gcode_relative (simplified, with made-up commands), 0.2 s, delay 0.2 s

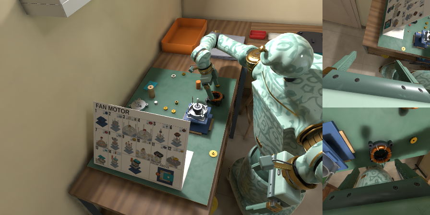R 311 -259 938, -30 17 -94, -49 -87 0, 102. L 401 340 1135, 43 -26 -86, -50 -87 1, 110. Base. Camera 621 569 1728, -2 -70 -72, -98 14 -11

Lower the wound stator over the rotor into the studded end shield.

T1 G91 G1 X-2.0 Y-0.7 Z-6.6 A0.1 B-0.2 C-0.3 S101.9
